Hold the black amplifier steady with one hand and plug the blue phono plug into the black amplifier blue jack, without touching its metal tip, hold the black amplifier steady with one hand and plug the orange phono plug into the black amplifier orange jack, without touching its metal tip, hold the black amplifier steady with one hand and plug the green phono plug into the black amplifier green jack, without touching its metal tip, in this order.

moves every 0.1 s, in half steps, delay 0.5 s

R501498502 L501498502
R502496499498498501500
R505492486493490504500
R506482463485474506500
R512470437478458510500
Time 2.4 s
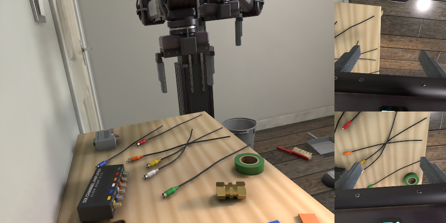C518 R511537409500600500597500522110e491485497 L542520459500600500597500523110e587489534

R516458417469442517500
R521448403465428524500
R527440395463416531500
R528436393463406537500
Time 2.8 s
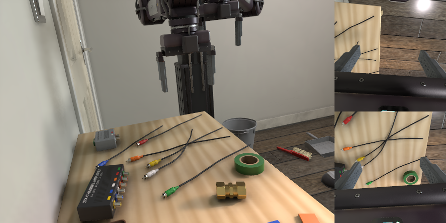C518 R511536406498600496596503528110e490485497 L542520459500600500597500523110e587489534

R524438400464398543500
R515444411470394550500
R498456426478394556500
R475470440485398558500e446428447
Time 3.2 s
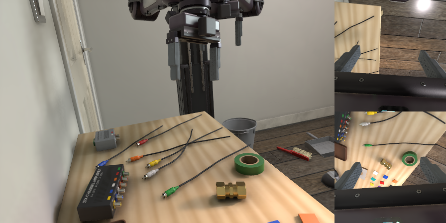C518 R516527386492595471570527566110e485481487 L542520459500600500597500523110e587489534

R449484458493406558500e441422452 L503500503
R418494475501414558500e444422462
R395500490511424553500e449426473
R381500504517436545500e453430480 L501498504
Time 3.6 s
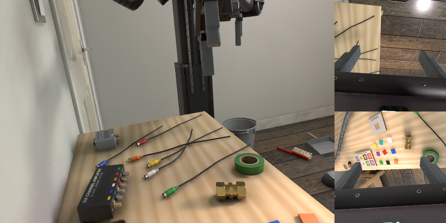C518 R520516366494583445503555583110e475470473 L542520459500600500597500523110e587489534

R376500516519448538500e459438486
R380496523519460532500e467446493
R391494526519470524500e474454497
R412492526517478516500e484466496
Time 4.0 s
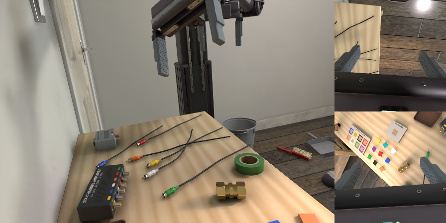C518 R506513355501580439421538548110e462454463 L542520459500600500597500522110e587489534

R438492523511484511500e487476499
R465494516506492507500
R488496508503498503500
R499498504
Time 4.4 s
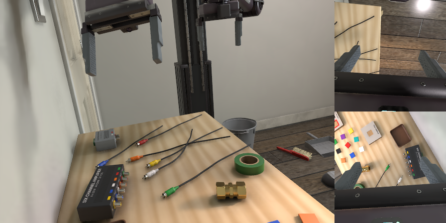C518 R479513358499587451402508518110e451440461 L542520459500600500597500522110e587489534

hold
hold
hold
hold
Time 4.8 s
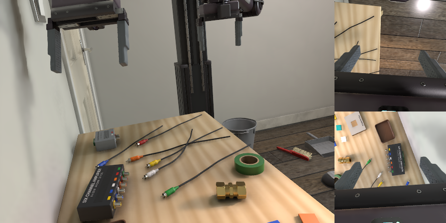C518 R466512361497590458400500508110e446435461 L542520459500600500597500522110e587489535

R502496506
R502494508
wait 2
R503498503
R503502503 L501502502
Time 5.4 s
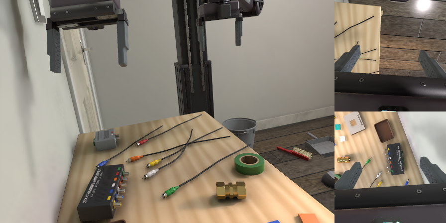C518 R466512361496591458400500508110e447435461 L542520459500600500597500523110e587489534

R501510504e507512496 L501510502e496510495
R501520504e507526496 L503522503e497524497
R501532504e507536496 L503534503e497536497
R503542503e507542496 L502544501e497540497
R503550503e509546495 L501552502e499542498
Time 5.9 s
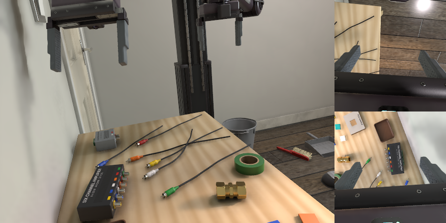C518 R467512362496591458400500508110e446435461 L542520459500600500597500522110e587489534

R503544503e509544495 L501546502e499540496
R501536504e507542496 L503538503e497540497
R501538504e507542496 L503540503e497540497
R502538506e507542496 L501540504e497540497
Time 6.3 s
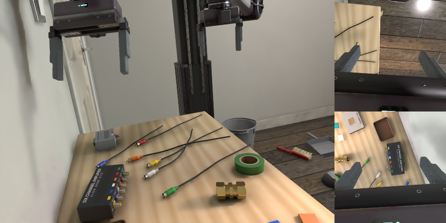C518 R466517362496591458400500508110e446439461 L542525459500600500597500522110e587493535

R503536503e507542496 L501538504e496540495
R501536504e507542496 L501538502e496540495
R501538504e507542496 L501538502e496540495
R501538504e507540496 L502538501e497540497
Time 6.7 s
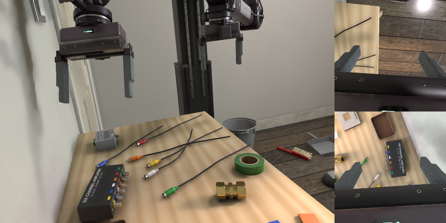C518 R467527362496591458400500508110e447449461 L542536459500600500597500522110e588503535

R501540504e507542496 L502540501e497540497
R503538503e507542496 L501540504e497540497
R503536503e507542496 L501538504e497540497
R503536503e507542496 L501538502e497540497
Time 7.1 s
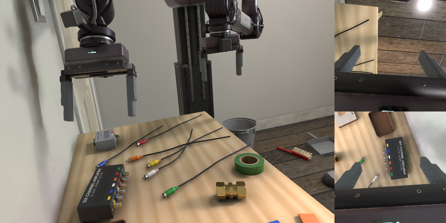C518 R467537362496591458400500508110e447458461 L542545459500600500597500523110e588512535

R501538504e507542496 L502538501e496540495
R501530504e505538496 L502532501e498540494
R501518502e503530497 L501522502e496534493
R501506502
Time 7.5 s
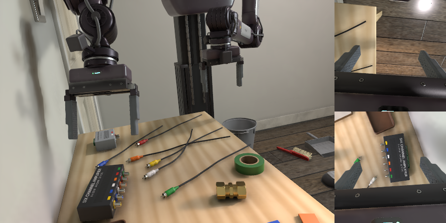C518 R467546362496591458400500508110e446467461 L542554459500600500597500522110e587521535

hold
hold
L503502503
hold
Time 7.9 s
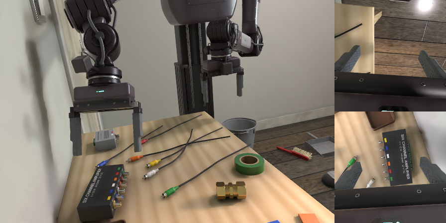C518 R467554362496591458400500508110e446476461 L542562459500600500597500523110e587530535

R501500504500500500482
R493514498500496500500 L501500502500514500500
R483532492500492500470 L501500502500530500500
R481544491500490500500 L501500502500546500500
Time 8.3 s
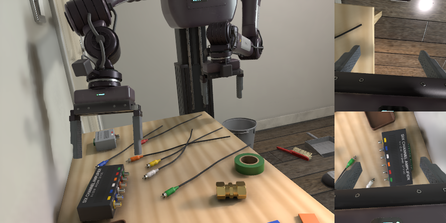C518 R467555362496591458400500508110e446478461 L542564459500600500597500523110e587532534

R483546492500492500500 L501498502500538500500
R491530496500494500500
R498508501 L503500503
R501496504498500501500
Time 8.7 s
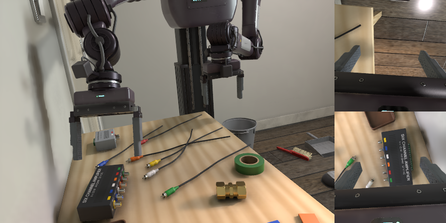C518 R466557361497591458400500507110e447478461 L542564459500600500598500518110e587532534

hold
hold
R501498504
hold
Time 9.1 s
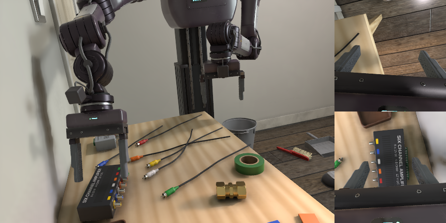C518 R462566359500591458400500501080e452481459 L542564459500600500600500494110e586532535

hold
L503498503
hold
L503498503
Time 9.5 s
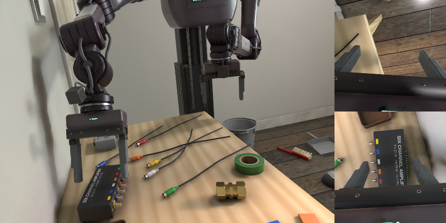C518 R462566359500591458400500501080e451481460 L542564459500600500600500495110e586532535

hold
hold
R501504504 L501486496488502510500
R501510502 L501470489476502517500
R503512503 L501462487468500519500
